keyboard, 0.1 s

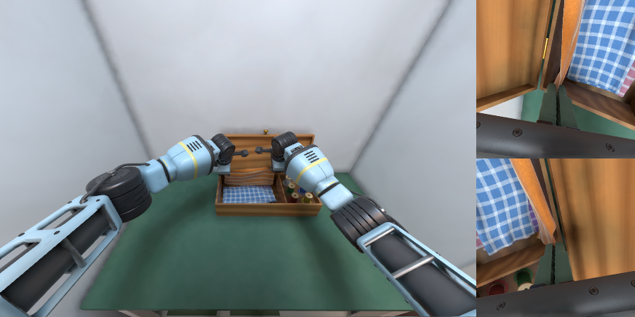R 166 497 560, 1 92 39, 0 -39 92, 2. L -55 499 544, 0 92 40, -1 40 -92, 2. Base. Head 0 38. Camera 648, 0 62 79, 100 0 0

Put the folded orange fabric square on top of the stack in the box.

R> f7 s3 x1 L> f5 s3 k1 x2
